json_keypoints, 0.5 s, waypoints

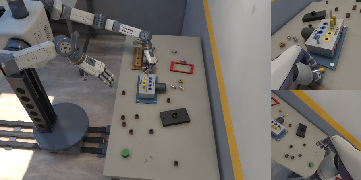R 488 -320 371, 0 0 -100, 100 0 0, 96, tips 15 -12 123, 21 106 124, 4 106 125, -13 107 122, -28 104 102. L 681 85 24, -27 -26 -93, -69 72 0, 0, tips 15 -37 124, 16 -58 125, 7 -44 68, -9 -40 60, -21 -39 54. Base. Camera 704 -996 1144, -5 63 -77, 100 8 0
{"right": {"points": [488.3, -320.0, 491.3, 430.2, -319.9, 371.4, 546.2, -319.8, 371.2], "thumb": [14.9, -12.0, 123.1], "index": [21.1, 105.6, 124.2], "middle": [3.9, 106.3, 125.3], "ring": [-12.6, 106.7, 121.6], "little": [-28.1, 104.3, 102.2]}, "left": {"points": [713.0, 115.7, 135.3, 673.8, 92.0, 23.9, 687.7, 77.6, 23.9], "thumb": [15.3, -36.9, 124.4], "index": [15.8, -57.7, 125.5], "middle": [6.5, -43.8, 68.4], "ring": [-9.4, -39.8, 60.2], "little": [-20.8, -39.3, 54.3]}, "base": [0.0, 0.0, 0.000]}

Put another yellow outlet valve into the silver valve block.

{"right": {"points": [487.7, -319.8, 491.7, 429.7, -319.8, 371.7, 545.7, -319.7, 371.7]}, "left": {"points": [662.5, 92.6, 175.6, 623.5, 68.8, 64.2, 637.4, 54.4, 64.2], "thumb": [16.3, -42.2, 122.9], "index": [16.9, -52.7, 124.1], "middle": [6.5, -43.8, 66.2], "ring": [-10.5, -41.9, 59.1], "little": [-20.6, -39.7, 53.2]}}
